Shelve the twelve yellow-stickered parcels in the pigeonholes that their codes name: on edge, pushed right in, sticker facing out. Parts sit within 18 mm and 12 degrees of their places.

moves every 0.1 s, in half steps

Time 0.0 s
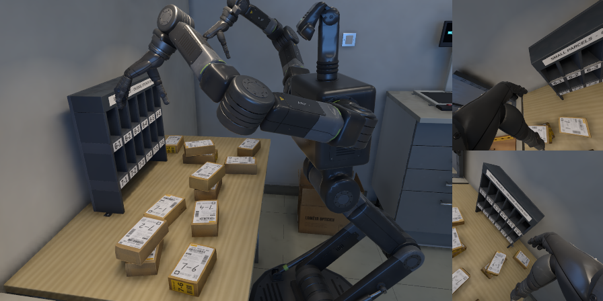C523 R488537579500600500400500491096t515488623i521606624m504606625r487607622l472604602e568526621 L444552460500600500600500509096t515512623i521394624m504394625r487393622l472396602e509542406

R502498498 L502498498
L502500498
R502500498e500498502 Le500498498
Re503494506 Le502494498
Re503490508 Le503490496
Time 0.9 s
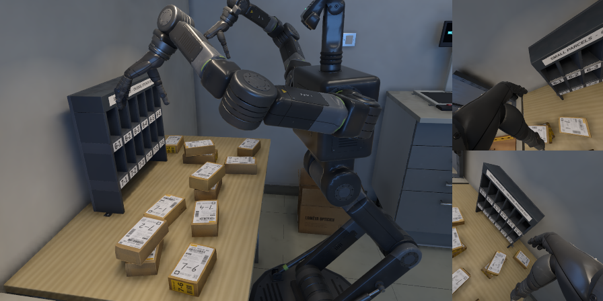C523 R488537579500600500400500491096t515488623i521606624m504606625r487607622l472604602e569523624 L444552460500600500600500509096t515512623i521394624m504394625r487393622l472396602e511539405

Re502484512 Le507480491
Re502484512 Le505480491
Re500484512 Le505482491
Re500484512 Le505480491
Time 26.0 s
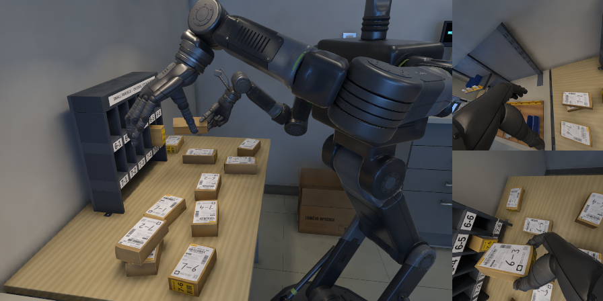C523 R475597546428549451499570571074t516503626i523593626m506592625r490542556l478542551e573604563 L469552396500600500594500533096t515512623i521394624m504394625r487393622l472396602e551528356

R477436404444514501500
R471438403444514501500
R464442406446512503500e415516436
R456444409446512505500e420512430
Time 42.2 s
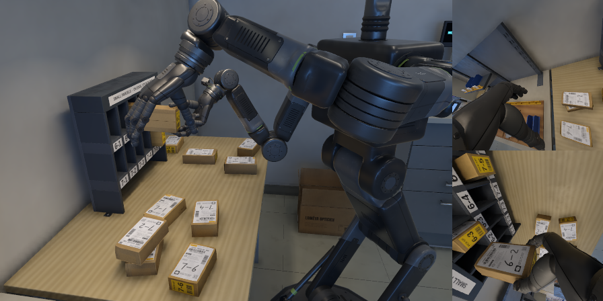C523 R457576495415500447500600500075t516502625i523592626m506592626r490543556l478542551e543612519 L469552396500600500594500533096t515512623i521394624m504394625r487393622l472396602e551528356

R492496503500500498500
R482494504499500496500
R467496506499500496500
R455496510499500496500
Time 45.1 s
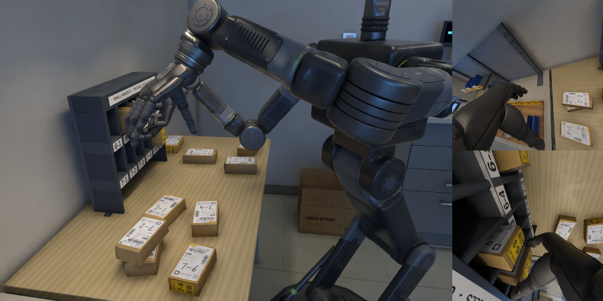C523 R427578502415504447504600501096t515488623i523604625m506605626r490541560l478540554e523601521 L469552396500600500594500533096t515512623i521394624m504394625r487393622l472396602e551528356

R579498506514498498500t500498499i501502499r500499507l501499505
R595502516526498497500
R603512531535498493500r500499503l500500503
R603520547541498493500i500504499r500500501
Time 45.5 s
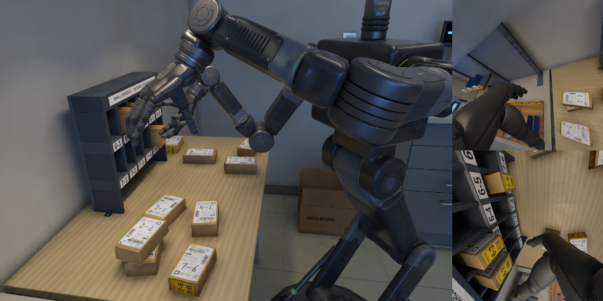C523 R446580506416517448507598520096t515487622i524601626m506606626r490540565l479539559e532606527 L469552396500600500594500533096t515512623i521394624m504394625r487393622l472396602e551528356

R593528561545496492500r500500501l500500501e552512574
R586536573547496492500t500501501e560508585
R577540581547496492500e568504586
R572544585548498494500e577500583
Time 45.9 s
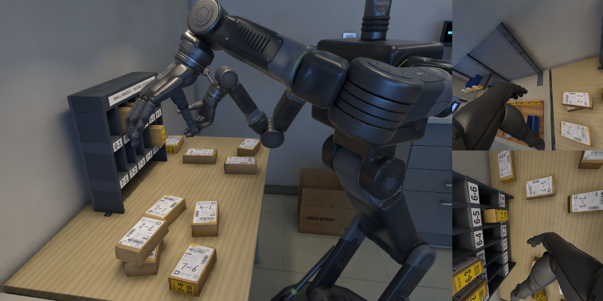C523 R463589522419537455511586551096t515488623i524605625m506606626r490540566l479539559e545608543 L469552396500600500594500533096t515512623i521394624m504394625r487393622l472396602e551528356

R566546586548498494500e585494580
R564550588547496492500e594488574
R556550588546498494500e597482566
R554554590546498494500e603476559
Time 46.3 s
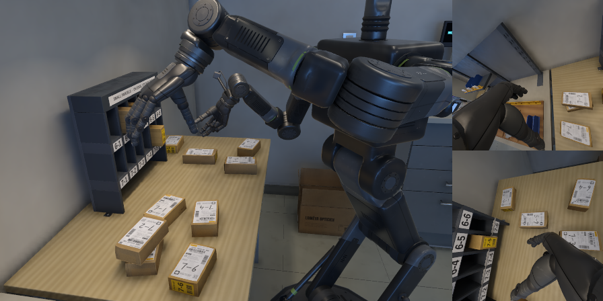C523 R475600541421553469513564576096t515488623i524605625m506606626r490540566l479539559e564606559 L469552396500600500594500533096t515512623i521394624m504394625r487393622l472396602e551528356

R550558588548498494500e603472551
R548560587548498494500e600466541
R543566585548498494500e595464532
R541570583546498494500e586466523
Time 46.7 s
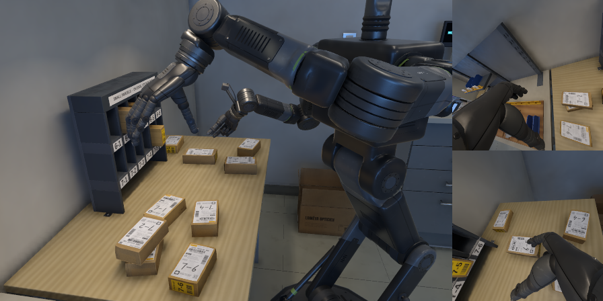C523 R484614560425565487513534593096t515488623i524605625m506606626r490540566l479539559e585599568 L469552396500600500594500533096t515512623i521394624m504394625r487393622l472396602e551528356

R536578576546498496500e570472513
R531582567546498496500e553482503
R522572548538498497500e532494496
R514558530528500496500e515502492
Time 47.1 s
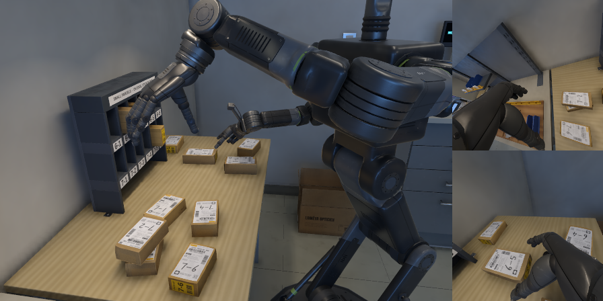C523 R490630573427568505512506599096t515488623i524605625m506606626r490540566l479539559e596595569 L469552396500600500594500533096t515512623i521394624m504394625r487393622l472396602e551528356

R506534515516500498500
R503516506508500499500
hold
hold
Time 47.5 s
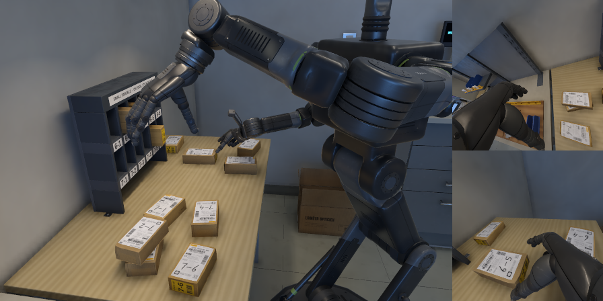C523 R491634575427568508512501599096t515488623i524605625m506606626r490540566l479539559e597596568 L469552396500600500594500533096t515512623i521394624m504394625r487393622l472396602e551528356

hold
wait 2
R498504498
R494512497502502500500
R486522498
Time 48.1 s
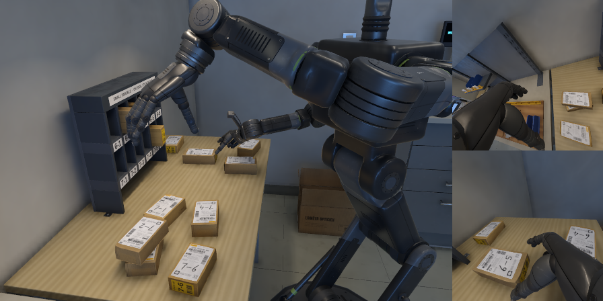C523 R490635575427568509513500599096t515488623i524605625m506606626r490540566l479539559e596597568 L469552396500600500594500533096t515512623i521394624m504394625r487393622l472396602e551528356

R478530501
R472534502e471514494
R472534502e469514494
R476526501e475512493
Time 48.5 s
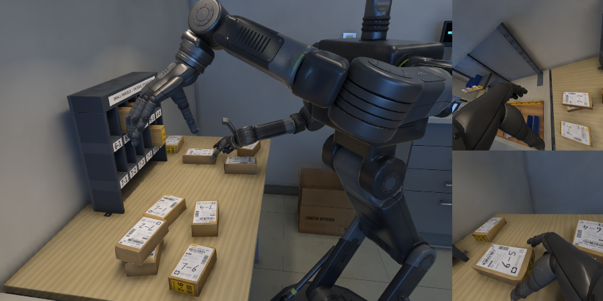C523 R484643575427568510513500599096t515488623i524605625m506606626r490540566l479539559e591600566 L469552396500600500594500533096t515512623i521394624m504394625r487393622l472396602e551528356

R484518500e483510494
R492510501e490504497
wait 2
R500498498
hold
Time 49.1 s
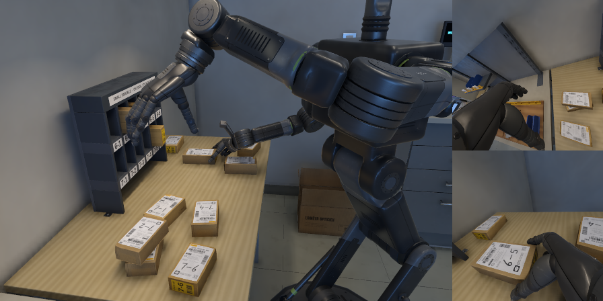C523 R482645576427568510513500599096t515488623i524605625m506606626r490540566l479539559e588601565 L469552396500600500594500533096t515512623i521394624m504394625r487393622l472396602e551528356

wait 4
Rt500506502i500498501m500499500
Rt500511501i500492501m500493500
Rt500515501i500488501m500489500
Rt500499500i500502500m500489500
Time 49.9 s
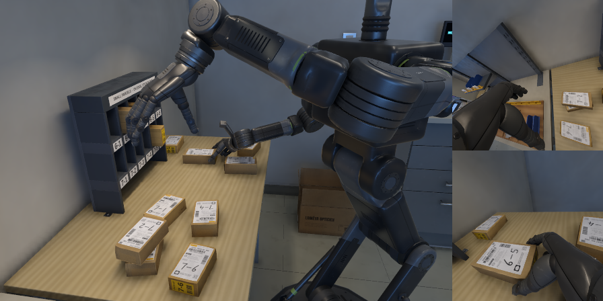C523 R482645576427568510513500599085t515498625i524597626m506599626r490540566l479539559e588601565 L469552396500600500594500533096t515512623i521394624m504394625r487393622l472396602e551528356

Rm500489500
Rt500504500i500498500m500501500
Rt501519501i499488501m500501499r500500498l500500499
Rt501528501i499486501m500497500r500500497l501500497
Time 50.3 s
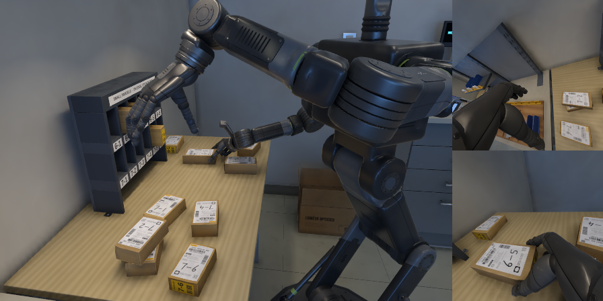C523 R482645576427568510513500599085t515498625i524599626m506596625r490540566l479539559e588601565 L469552396500600500594500533096t515512623i521394624m504394625r487393622l472396602e551528356

Rt501525500i499486501m500490500
R502488498m500487500r500500497l501501497
R502474498498500500500i500488501m500486500r500500497
R501448494484502502500r500500497l500500498
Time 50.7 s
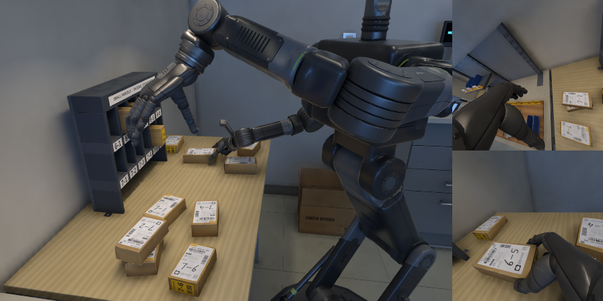C523 R482643575428568509513500599078t515502625i524595626m506595625r490540562l479540555e589601565 L469552396500600500594500533096t515512623i521394624m504394625r487393622l472396602e551528356

R501422490468502504500i499490501r500500497l500500498e509478523
R501400478453502508500e508474529
R500390468441502510500t502522500m499488500r500501497l500501498e503478524
R497388458435502511500e494490513
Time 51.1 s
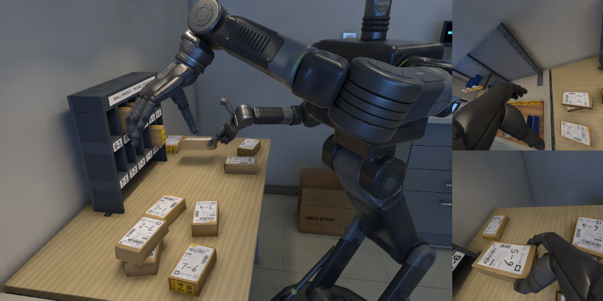C523 R482625571424565489514532594077t515502625i523595626m506595625r490540559l479540553e590597570 L469552396500600500594500533096t515512623i521394624m504394625r487393622l472396602e551528356

R494388452433502511500e480500505
R491390447429502511500i500490501m500488499r499501499l500501499e467510498
R485392447429502511500e455516494
R477394447429502513500e438518490
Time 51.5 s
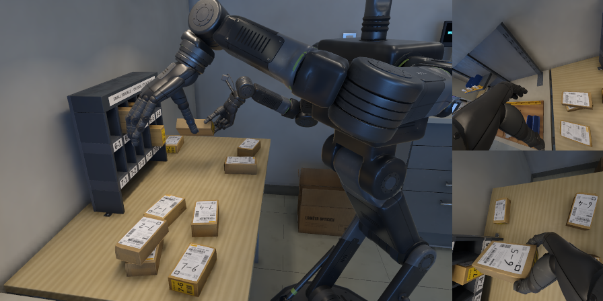C523 R480602560420547463512573567077t515502625i523595626m506594625r490542557l478541552e584598570 L469552396500600500594500533096t515512623i521394624m504394625r487393622l472396602e551528356

R469394448429502513500r500501499l500501499e427518485
R456406453429502513500e417516483
R440414459431502513500
R438436470441502512500
